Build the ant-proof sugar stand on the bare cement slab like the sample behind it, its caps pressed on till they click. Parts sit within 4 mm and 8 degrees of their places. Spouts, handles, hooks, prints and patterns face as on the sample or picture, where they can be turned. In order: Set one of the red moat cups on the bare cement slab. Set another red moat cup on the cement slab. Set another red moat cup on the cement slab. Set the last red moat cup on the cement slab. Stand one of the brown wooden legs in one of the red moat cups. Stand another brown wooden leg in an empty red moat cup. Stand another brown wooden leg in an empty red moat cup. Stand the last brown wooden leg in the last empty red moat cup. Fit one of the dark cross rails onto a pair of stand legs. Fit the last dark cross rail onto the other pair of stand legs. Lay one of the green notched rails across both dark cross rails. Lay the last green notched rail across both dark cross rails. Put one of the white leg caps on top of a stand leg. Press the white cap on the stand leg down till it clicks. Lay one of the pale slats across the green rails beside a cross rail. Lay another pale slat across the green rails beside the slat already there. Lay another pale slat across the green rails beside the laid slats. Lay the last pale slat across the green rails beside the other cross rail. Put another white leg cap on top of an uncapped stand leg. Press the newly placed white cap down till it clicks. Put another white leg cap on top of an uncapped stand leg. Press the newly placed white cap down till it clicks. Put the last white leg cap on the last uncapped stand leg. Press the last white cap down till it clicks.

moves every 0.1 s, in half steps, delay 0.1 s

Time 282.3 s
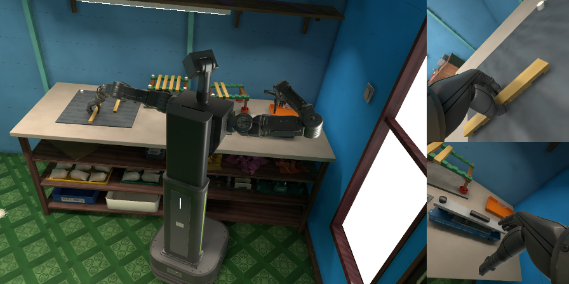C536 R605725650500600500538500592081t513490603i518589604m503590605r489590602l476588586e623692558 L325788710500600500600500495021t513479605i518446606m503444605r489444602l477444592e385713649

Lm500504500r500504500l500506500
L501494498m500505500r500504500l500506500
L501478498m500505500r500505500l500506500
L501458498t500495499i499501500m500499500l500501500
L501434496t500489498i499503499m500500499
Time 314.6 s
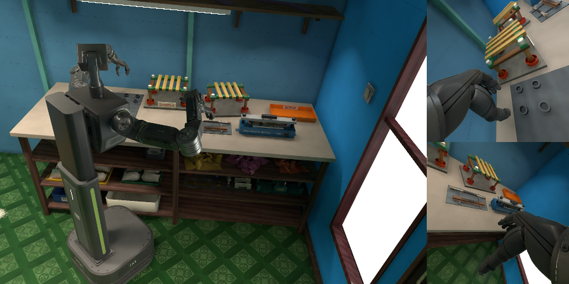C536 R499725606500600500567500574081t513490603i518589604m503590605r489590602l476588586e484693514 L361746771499600501407500462043t513488604i518433605m503433605r490433602l476431592e317714695

hold
hold
hold
L485516505500488500500
L469532511500474500500
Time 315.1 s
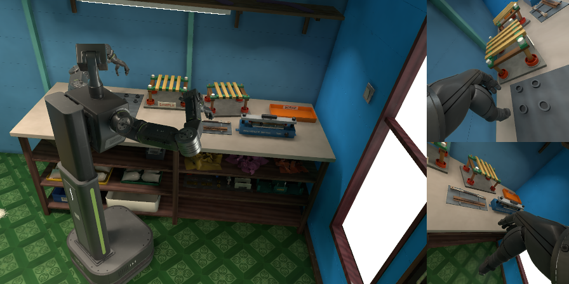C536 R499725606500600500567500574081t513490603i518589604m503590605r489590602l476588586e484693514 L360746771500600501407500462043t513488604i518433605m503433605r490433602l476431592e317714695

L455548518500462500500
L450552521500456500500
L450554521500452500500
L452552521500450498500
L454550520500450500500
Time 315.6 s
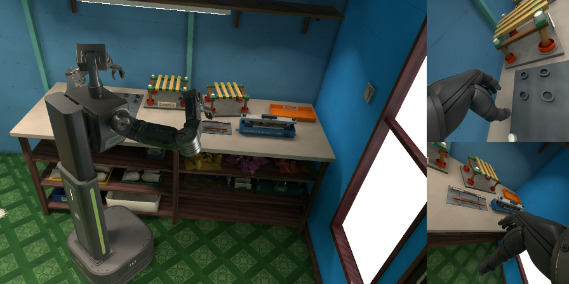C536 R499725606500600500567500574081t513490603i518589604m503590605r489590602l476588586e484693514 L351757776499600500422500437043t513488604i518433605m503433605r490433602l476431592e311717692

L454550520502450500500
L455550518502450500500
L454552520502450500500
L452554519500450500500
L452558521500452500500
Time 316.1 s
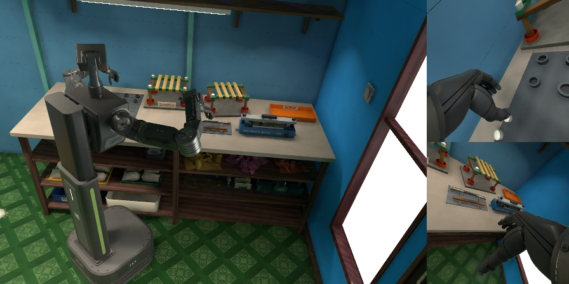C536 R499725606500600500567500574081t513490603i518589604m503590605r489590602l476588586e484693514 L340769781500600500454500411043t513488604i518433605m503433605r490433602l476431592e307720690

L454558520500456500500
L459558517500464500500
L471550512502474500500
L480540506502484500500
hold
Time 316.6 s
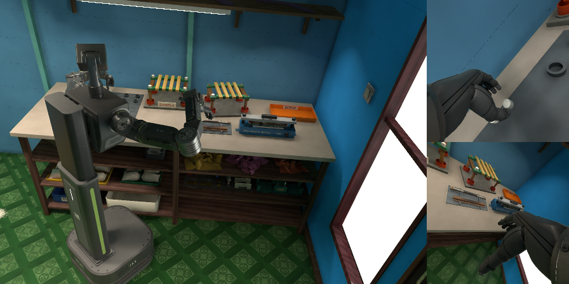C536 R499725607500600500567500574081t513490603i518589604m503590605r489590602l476588586e484693514 L332781785500600500477500403043t513488604i518433605m503433605r490433602l476431592e311724690

L494510499
hold
hold
L500498498
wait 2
L500510498t500496500i500503500m500503500r500503500l500501499
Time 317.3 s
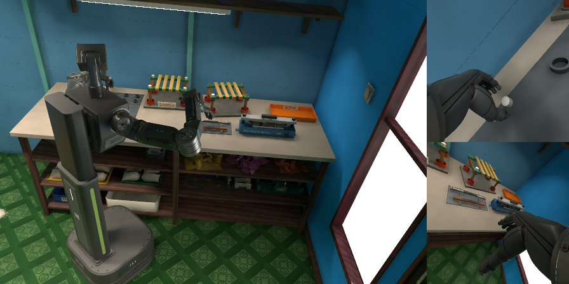C536 R499725606500600500567500574081t513490603i518589604m503590605r489590602l476588586e484693514 L332783785500600500478500402043t513488604i518433605m503433605r490433602l476431592e311725690

L500520498t500494500i500505500m500505500r500505500l500503499
L500526498i500505500m500505500l500504500
L500522498t500496500i500505500m500505500r500505500l500506500
Lt500497500i500505500m500505500r500505500l500506500
Lt500497500i500505500m500505500r500505500
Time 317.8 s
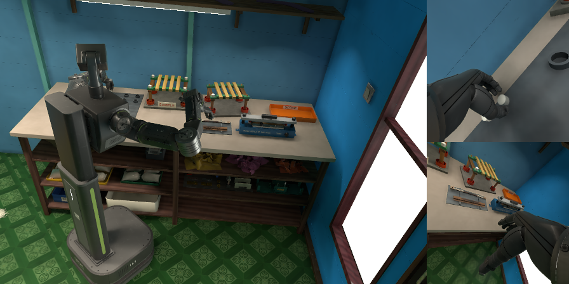C536 R499725606500600500567500574081t513490603i518589604m503590605r489590602l476588586e484693514 L332787785500600500478500402031t513482604i518439605m503439605r490439602l477437592e313727691

Lt499497500i500505500m500505500r500505500l500505500
Lt499497500i500505500m500505500r500505500l500505500
Lt500497500i500505500m500505500r500505500l500505500
Lt500496500i500505500m500505500r500505500l500505500
Lt500496500i500505500m500505500r500505500l500505500
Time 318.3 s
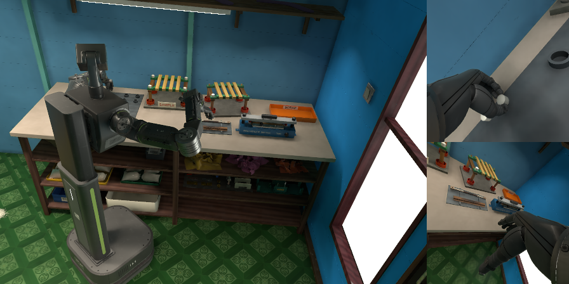C536 R499725606500600500567500574081t513490603i518589604m503590605r489590602l476588586e484693514 L332787785500600500478500402018t513478604i518447606m503447605r490447602l476445592e314727691

Lt500498500m500505500r500505500l500505500
Lt500501500i500500499r500505500l500505500
L499496496t501495499i500503499m500501499r500505500l500505500
L499480496t501489497i499505498
L499458498t501490498
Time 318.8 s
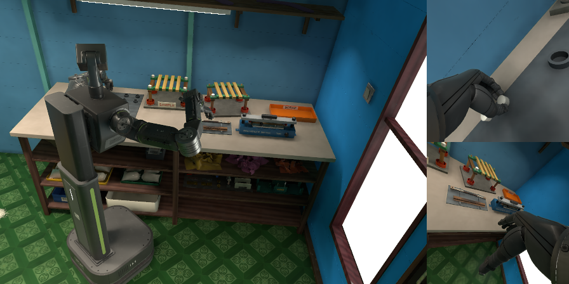C536 R499725606500600500567500574081t513490603i518589604m503590605r489590602l476588586e484693514 L332787785500600500478500402016t513478604i518449605m503449605r490455602l476452592e313727690

L500432498t500493499m500502499l501501500
L500412498
L499390498e473452500
L499374496i500505499
L499368496
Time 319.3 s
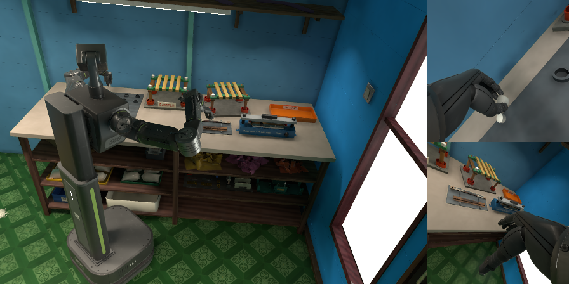C536 R499725606500600500567500574081t513490603i518589604m503590605r489590602l476588586e484693514 L332768785500600500478500402015t512477605i517449605m503449605r490455602l477453592e307719690

L499372496t500492498
L499384498t500491498i500506498
L500402498
L500436498m501503499
hold
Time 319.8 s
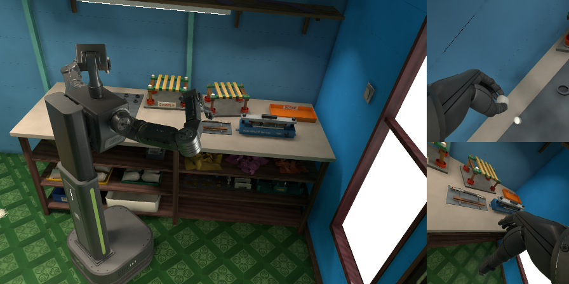C536 R499725606500600500567500574081t513490603i518589604m503590605r489590602l476588586e484693514 L332746785500600500478500402015t512477605i518449605m503449605r490455602l477453592e306713691

hold
hold
hold
B501499500
B505495500
L501496496t502491497 B510489500
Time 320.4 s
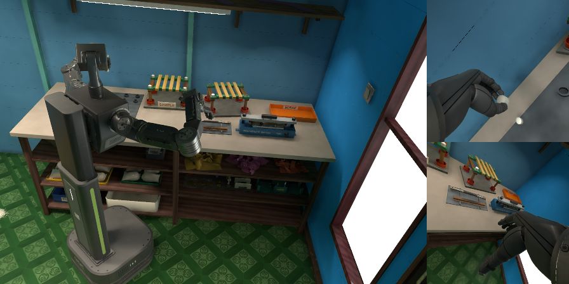C536 R499725606500600500567500574081t513490603i518589604m503590605r489590602l476588586e484693514 L332744785500600500478500402015t512477605i518449605m504449605r490455602l477453592e307712691

L505496497 B515483500
B520477500
B525472500
B529467500
B532462500
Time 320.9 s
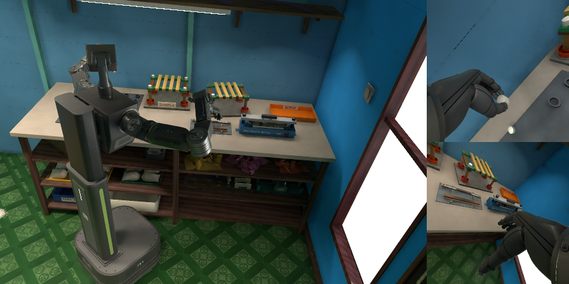C536 R515725606500600500567500574081t513490603i518589604m503590605r489590602l476588586e503693514 L348744785500600500478500402015t513477604i518449606m504449605r490455602l477453592e326712691

B536458500
B540455500
B542452500
B544450500
B546448500
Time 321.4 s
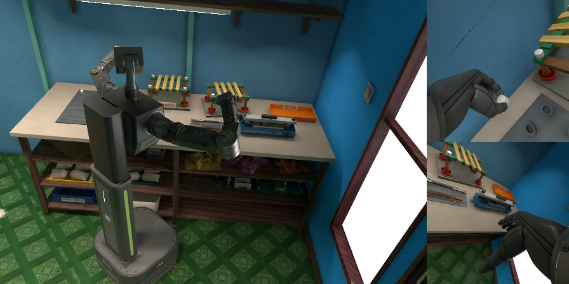C536 R543725606500600500567500574081t513490603i518589604m503590605r489590602l476588586e528693513 L376744784500600500478500402015t513477604i518449606m504449605r490455602l477453592e351712690

B547447500
B547446500
B547446499
B546447499
B545449500
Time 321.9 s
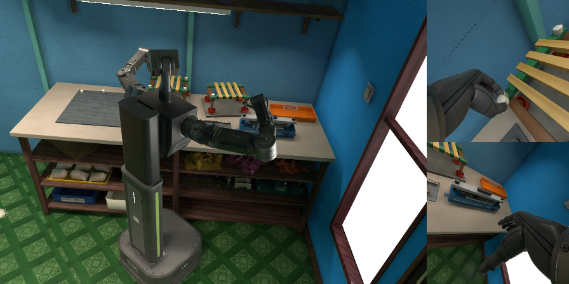C536 R581725605500600500567500574081t513490603i518589604m503590605r489590602l476588586e567693512 L414744783500600500478500402015t513477604i518449606m504449605r490455602l477453592e390712690

B543451500
B541454500
B538457500
B535461500
Lt500492498i499507498 B531465500
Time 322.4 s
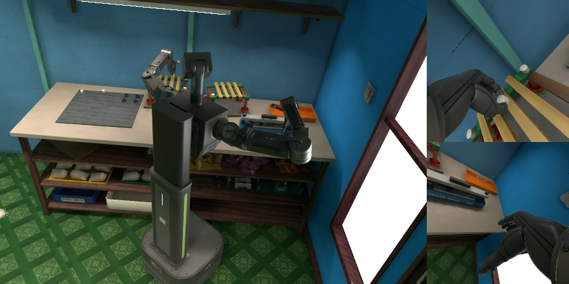C536 R619725604500600500567500574081t513490603i518589604m503590605r489590602l476588586e607693511 L452744783500600500478500402015t513477604i518449606m504449605r490455602l477453592e430712689

B527469500
B522474500
B517480500
B512486500
B507492500
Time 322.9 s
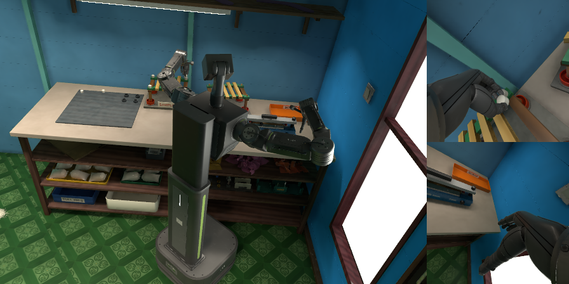C536 R638725604500600500567500574081t513490603i518589604m503590605r489590602l476588586e624693511 L472744782500600500478500402015t513477604i517449606m504449605r490455602l477453592e447711688

hold
hold
hold
hold
hold
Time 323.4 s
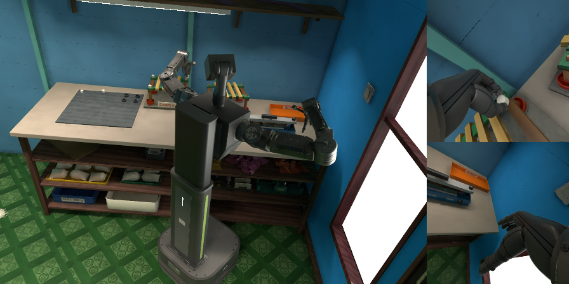C536 R639725604500600500567500574081t513490603i518589604m503590605r489590602l476588586e625693511 L472744782500600500478500402015t513477604i517449606m504449605r490455602l477453592e448712688

hold
hold
hold
hold
hold
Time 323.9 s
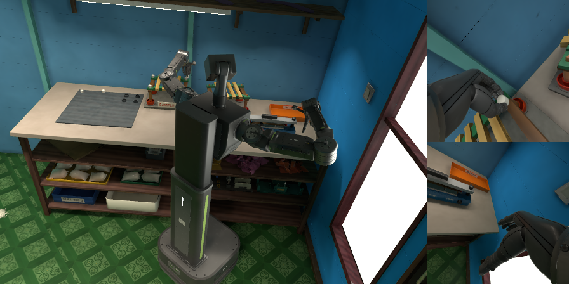C536 R639725604500600500567500574081t513490603i518589604m503590605r489590602l476588586e625693511 L473744782500600500478500402015t513477604i517449606m504449605r490455602l477453592e448712689

hold
L521498489500502500500
L544498480500504500500
L567498471500506500500
L584498466500506500500
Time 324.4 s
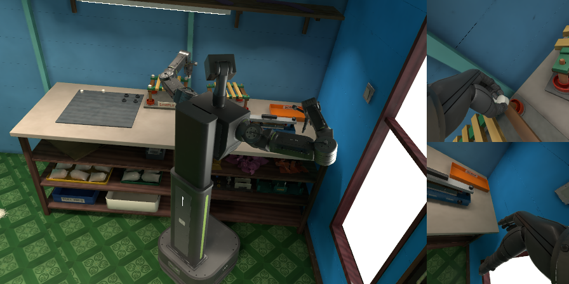C536 R639725604500600500567500574081t513490603i518589604m503590605r489590602l476588586e625693511 L477744781500600500477500403015t513477604i517449606m504449605r490455602l477453592e447712688

L600500460500508500500
L613500455500510500500
L620500452500512500500
L625498451500512498500
L627498450500514498500
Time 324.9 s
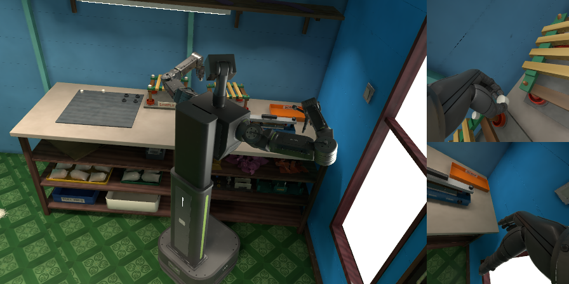C536 R639725604500600500567500574081t513490603i518589604m503590605r489590602l476588586e625693511 L499744772499600500470500404015t513477604i517449606m504449605r490455602l477453592e449714689

L627498450500514498500
L625500449500514500500e557508520
L625500451498514500500
L625498451498514500500
L625498451500514500500
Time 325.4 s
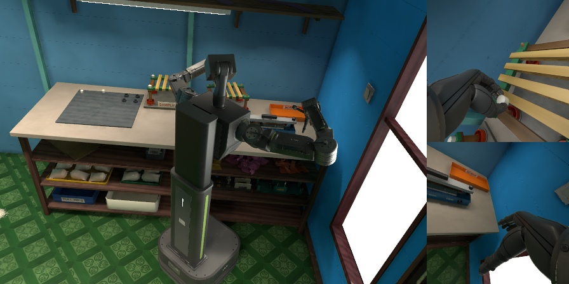C536 R640725604500600500567500574081t513490603i518589604m503590605r489590602l476588586e625693511 L529745761500600500460500408015t513477604i517449606m504449605r490455602l477453592e463717693

L625500449500514500500e577500514
L625500449500514498500e577492512
L625498449500512498500e582490509
L623498451500512498500e583486505
L620500452500512498500e588486502
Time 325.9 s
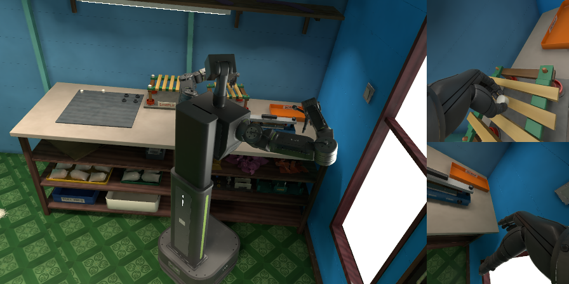C536 R640725604500600500567500574081t513490603i518589604m503590605r489590602l476588586e625693511 L556745751500600500452500413015t513477604i517449606m504449605r490455602l477453592e479716696

L615502455500510498500e589486498
L596508461500508500500e579494494
L573512470500506500500e565500493
L548516479e543508492
L527520488
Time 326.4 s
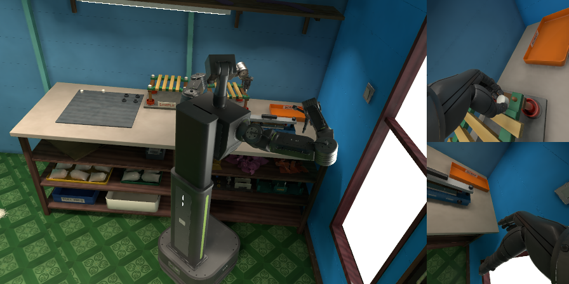C536 R640725604500600500567500574081t513490603i518589604m503590605r489590602l476588586e625693511 L576747744500600500447500415015t513477604i517449606m504449605r490455602l477453592e494714695

L512516493
hold
hold
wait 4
L496498501
hold
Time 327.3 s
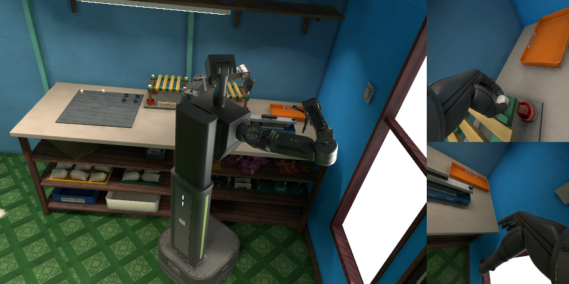C536 R640725604500600500567500574081t513490603i518589604m503590605r489590602l476588586e625693511 L578749743500600500446500416015t513477604i517449606m504449605r490455602l477453592e495716694

hold
hold
L498502500500502500500
L498508501
L498514500
L498516500
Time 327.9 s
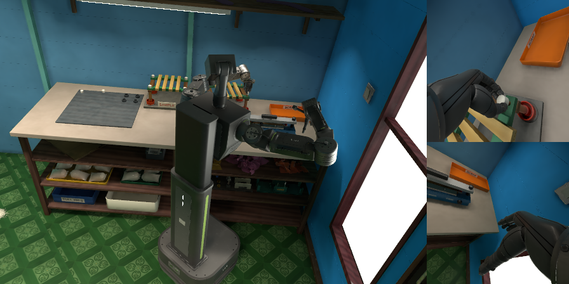C536 R640725604500600500567500574081t513490603i518589604m503590605r489590602l476588586e625693511 L577750744500600500446500416015t512477604i517449606m504449605r490455602l477453592e495716694

L498518500
L498518500
L499514498
hold
hold
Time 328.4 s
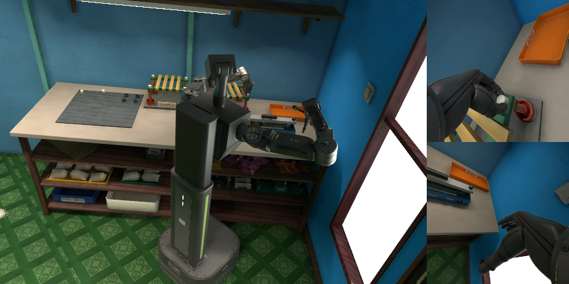C536 R640725604500600500567500574081t513490603i518589604m503590605r489590602l476588586e625693511 L577753744500600500446500416015t512477604i517449606m504449605r490455602l477453592e495718694

hold
L498502500t501494499i500505498m500502499
Lt500498500i500502500m500501500
Lt500501500i500499500m500499500r500499500l500499500
L496498499t500501500i500498500m500498500r500498500l500498500
L496486499t500502500i500498500m500497500r500497500l500497500
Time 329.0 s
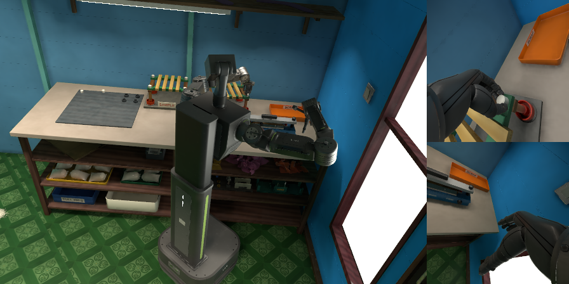C536 R640725604500600500567500574081t513490603i518589604m503590605r489590602l476588586e625693511 L578753744500600500446500416016t512478604i518449606m503449605r490455602l477453592e495718694

L493472494t500502500i500497500m500497500r500497500l500497500
L488472481t500505500i500493500m500493500r500493500l500494500
L483482469t500503500i500493500r500492500l501492500
L482496471t500501500m500495500r500489500l499489500
L488506483l500492500
